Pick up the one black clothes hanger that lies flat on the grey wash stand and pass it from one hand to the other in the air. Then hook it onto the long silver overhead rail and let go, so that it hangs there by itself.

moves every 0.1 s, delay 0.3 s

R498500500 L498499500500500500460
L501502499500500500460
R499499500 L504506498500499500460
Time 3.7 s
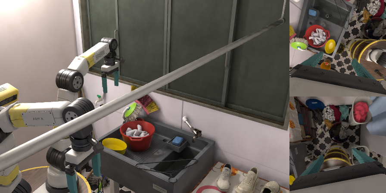C524 R451670440500600500454500411110e372628469 L450670653500600500454500411110e408629581

L511512496500497500500
L518519493500496499460
L524527491500495499462
L530532490500494499500
L534536489500493500500
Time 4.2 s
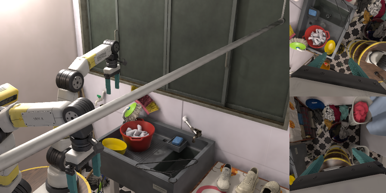C524 R451670440500600500454500411110e372628469 L454674652500600500456500410074e409629581

L535537488500493500500
L535537488500493499500
L535537488500493498500
L535537488500493499500
L535537488500493499500
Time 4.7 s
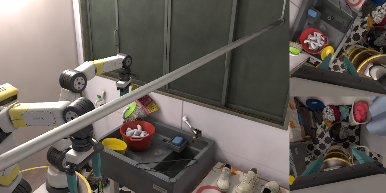C524 R451670440500600500454500411110e372628469 L471692647500600500466500406047e412630581

L535537488500493499500
L535537488500493499500
L535538488500493499500
L535537488500493499500
L535537488500493498500
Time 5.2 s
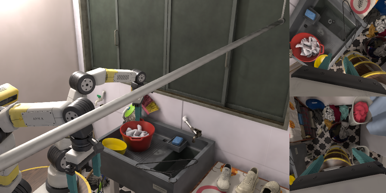C524 R451670440500600500454500411110e372628469 L493715639501600500481500402047e422634586

L535537488500493498500
L534537488500493499500
L534538488500493499500e530521509
L533539489501493499500e530523508
L531540490500493499500
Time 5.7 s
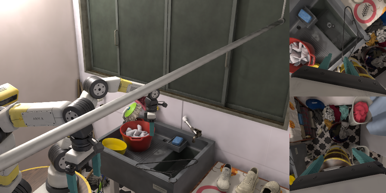C524 R451670441500600500454500411110e372628469 L514737633502600500495500400047e437642591

L526538491500494499500
L519535493500495499500
L513530495500495499500
L508525497500496499500
L504519498501497499500
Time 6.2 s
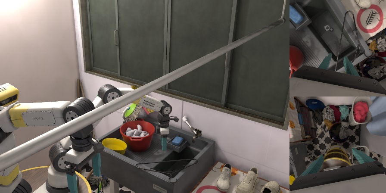C524 R451670441500600500454500411110e372628469 L531760627502600500508500400047e454655595

L501512499
L500506500500499499500
hold
hold
hold
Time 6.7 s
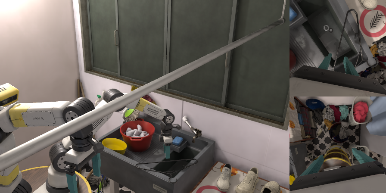C524 R451670441500600500454500411110e372628469 L535771626503600501513500401047e461661596

R498500499
hold
L497498499
hold
hold
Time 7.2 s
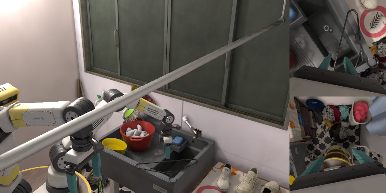C524 R451670440500600500454500411110e372628469 L535771626504600500514500401047e461662596

hold
L499503500
L499508500
L499515500
L499522500
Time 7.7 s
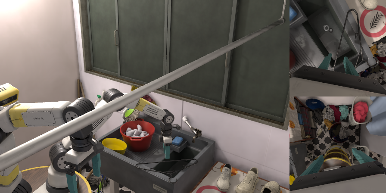C524 R451670440500600500454500411110e372628469 L535771626504600500514500401047e460661596

L499525500
L500524501500501500500
L500521501
L499516500
L499510500
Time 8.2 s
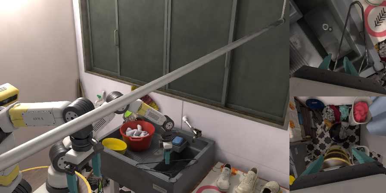C524 R451670440500600500454500411110e372628469 L535783626503600500514500401047e464666597

L499505500
L499502500
hold
hold
L499499499500500500460
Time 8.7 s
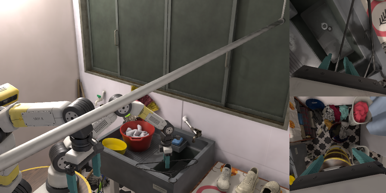C524 R451670440500600500454500411110e372628469 L535790627503600500513500401047e466670599

L499499499500500500460
L499499499500500500460
hold
hold
L498499500500500500472
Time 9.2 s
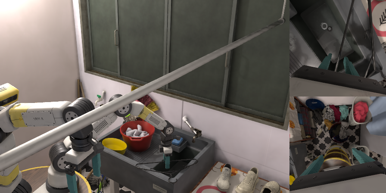C524 R451670440500600500454500411110e372628469 L535790627503600500513500401047e467671599

hold
hold
hold
hold
hold
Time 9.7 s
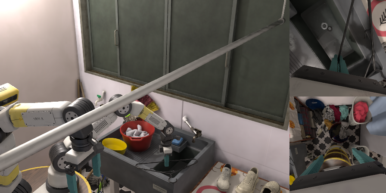C524 R451670440500600500454500411110e372628469 L535790627503600500513500401006e467671599

hold
L499493500
L499485500
L499475499
L499467497
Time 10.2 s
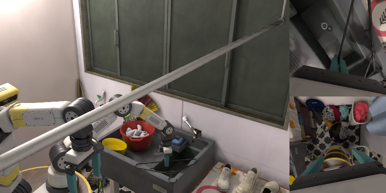C524 R451670440500600500454500411110e372628469 L535790627503600500513500401005e467671599

L497458491497500500500
L496453484495501500500
L495454474492501500500
L494458464489501500500
L493462458488502500500
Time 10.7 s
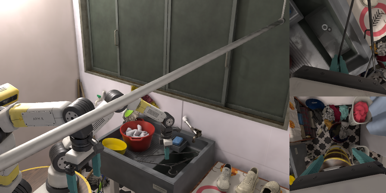C524 R451670440499600500454500411110e372628469 L535773624503600498513497401005e462663596

L493466453488502501500
L493468452487502501500
L493468452487502500500
L492467453487502500500
R498499500500500499460 L492467452487502500500
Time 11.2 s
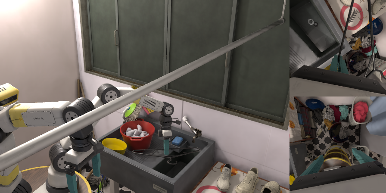C524 R451670440500600500454500411110e372628469 L532753605503598480510480403005e453652593

R499498501500500498460 L492467452487502500500
R499497503499499497460 L492467453487502501500
R499494506498498494500 L492467454488502501500
R500491509497498491460 L493467453488502500500
R500489512496497488466 L492467453487502500500
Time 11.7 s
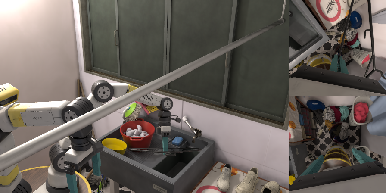C524 R451669441501600500454500411108e371628469 L528733576501589455507455411005e446645589

R500487514495496486500 L492467454487502500500
R501485515495496485500 L492466454487502500500e494496497
R501485515495496484500 L492466453487502500500e495496497
R501485515495496484500 L493467454488502500500e496496495
R501485515496496485500 L492467454488502500500
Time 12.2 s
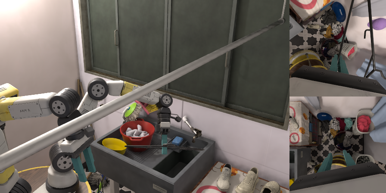C524 R452665446519598494459502409042e358626473 L525717552499578438504438422005e441641585

R501485516496496485500 L492466454487502500500
R501484516495497484500 L492466454487502500500
R501484516495497484500 L492466455488501500500
R500484516495496485500 L492466455488501500500
R500484516495496485500 L492466455487502500500
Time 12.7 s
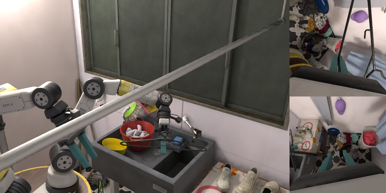C524 R454657455548587488467505406042e339628477 L521699526496561421502421439005e438638582

R500483517495496485500 L492466455487502500500
R500483516495496485500 L492466455487502500500
R500484516496496485500 L492465456487501500500
R500485515496496486500 L492465456488501500500
R499487512496497488500 L492466456488502500500
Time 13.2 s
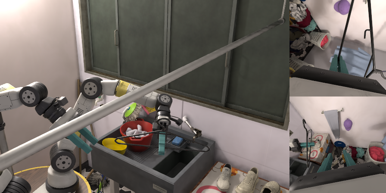C524 R455647465574566484476503403042e323632481 L517678498492539408500408461005e437637578

R499489510497498491500 L493466456487502500500
R499491509498498493500 L493467458488501500500
R499494506498498495500 L493471463489501500500
R498496504499499497500 L493474468490501500500
R499498502500500498500 L495478474492501500500
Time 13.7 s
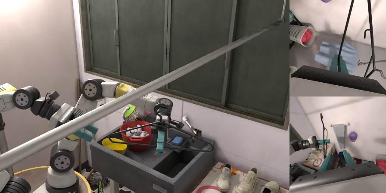C524 R455640472587547484482501402042e313637483 L514660473488517402500401483005e440638574

L495483480494501500500
L496489486496500500500
L497492491497500500500
L498495496
hold
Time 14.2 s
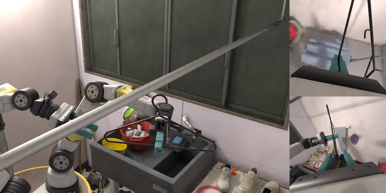C524 R456639474589542485483501401042e311638484 L511648458486502401500400498005e444639570

hold
hold
hold
hold
R497499501 L499500501
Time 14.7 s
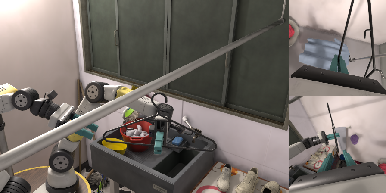C524 R456639473589542485483501401042e311638484 L511646456486500401500400500005e445640569

hold
L498500501
hold
hold
R503502499
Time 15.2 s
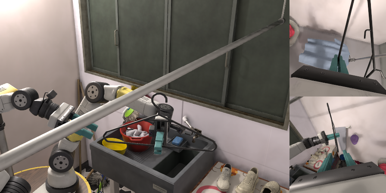C524 R455639474589542485483501401042e311638484 L511647456486500401500400500005e445640569

R509505498
R517508497
R523511496
R526513496
R526513497
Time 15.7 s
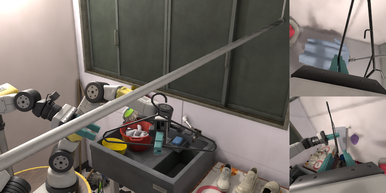C524 R458640473589542485483501401042e312637484 L511647456486500401500400500005e445639569

R521511497
R516509497
R510506498
R506503499
R502501500
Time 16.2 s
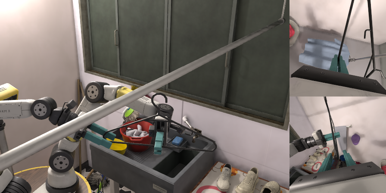C524 R471647471589543485483501401042e323632483 L511647456486500401500400500005e445639569

hold
hold
R498499500500500500460
R498499500500500500460
R499499500500500499460
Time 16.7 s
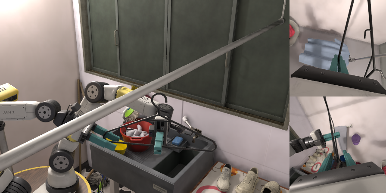C524 R475649470589542485483501401042e327631483 L511647456486500401500400500005e445639569

hold
R498499500500500500468
hold
hold
hold
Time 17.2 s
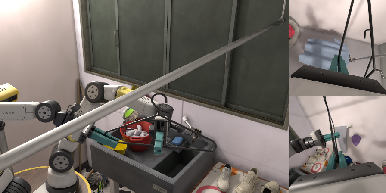C524 R475649470590542485483501401006e326631483 L511647456486500401500400500005e445639569

hold
hold
L499499501500500500536
hold
hold
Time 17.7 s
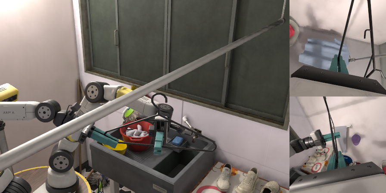C524 R475649470589542485483501401006e326631483 L511647456486500401500400500005e445639569

R498500500
hold
hold
L498499502
L499499507
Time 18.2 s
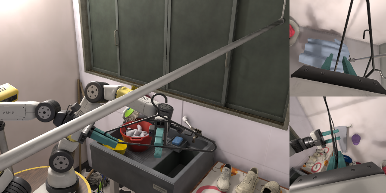C524 R475649470589542485483501401006e326631483 L511647457487500401500400500037e444639569

R499497500 L501500516
R499493498500501500500 L502500525
R499486495500504500500 L503500532498503500500e505505513
R499479492499507499500 L505502538494508501500
R501471488499509499500 L510510537492511503500
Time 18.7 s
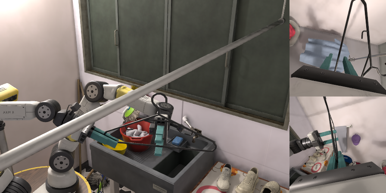C524 R475648470589542485483501402006e327631483 L512647462487500401500400500041e444639570

R501462485500511500500 L515521528490513504500
R500456482500514500500 L518528518489514504500
R500452480499515499500 L519531510490514503500
R499453480499514499500 L517530505491513503500
R498457482499513499500 L515526503491511503500
